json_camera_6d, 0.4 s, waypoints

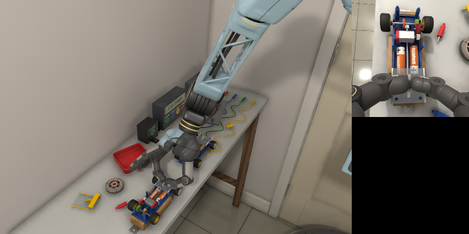R -35 197 878, -39 90 21, -79 -44 43, 0, tips 0 -13 157, 30 103 172, 0 9 160, -30 103 172. Camera 730, 1 -81 -58
{"arm": {"position": [-0.035, 0.197, 0.878], "rotation": [-0.476, 0.000, -0.879, -0.789, -0.442, 0.427], "gripper": 0.000, "thumb": [0.000, -0.013, 0.157], "index": [0.030, 0.103, 0.172], "middle": [0.000, 0.009, 0.160], "ring": [-0.030, 0.103, 0.172]}}

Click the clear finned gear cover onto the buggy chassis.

{"arm": {"position": [-0.035, 0.201, 0.881], "rotation": [-0.476, 0.000, -0.879, -0.789, -0.442, 0.427], "gripper": 0.000, "thumb": [0.000, -0.011, 0.156], "index": [0.030, 0.107, 0.170], "middle": [0.000, 0.005, 0.158], "ring": [-0.030, 0.107, 0.170]}}
